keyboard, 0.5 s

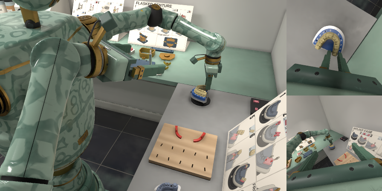R -3 246 500, 70 29 65, 66 7 -75, 110. L 306 599 931, 0 100 -3, 16 3 99, 22. Base. Camera 1533, 0 58 82, 100 0 0

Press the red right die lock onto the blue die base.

L> a12 r37 s55 k1 q24 l10 z3
